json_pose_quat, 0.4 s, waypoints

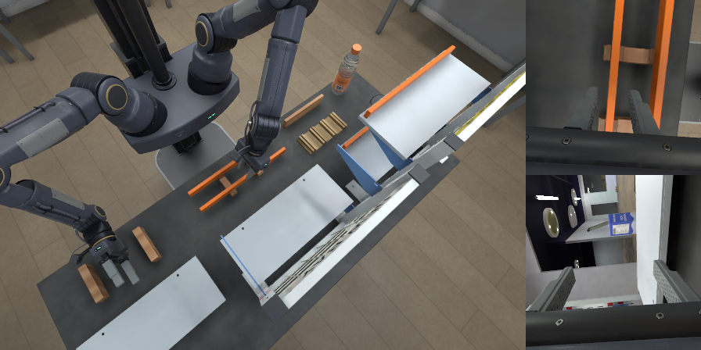R 492 -452 110, 100 0 -4, -4 0 -100, 94. L 433 19 101, -1 -34 -94, -100 0 1, 36. Base. Camera 713 -171 912, -26 26 -93, 64 77 4
{"right": {"position": [0.492, -0.452, 0.110], "rotation": [0.488, -0.510, 0.512, -0.489], "gripper": 0.094}, "left": {"position": [0.433, 0.019, 0.101], "rotation": [0.124, 0.695, -0.698, 0.118], "gripper": 0.036}, "base": [0.000, 0.000, 0.000]}

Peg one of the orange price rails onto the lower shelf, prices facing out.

{"right": {"position": [0.493, -0.476, 0.084], "rotation": [0.488, -0.509, 0.513, -0.490]}, "left": {"position": [0.433, 0.015, 0.093], "rotation": [0.123, 0.695, -0.698, 0.123]}}
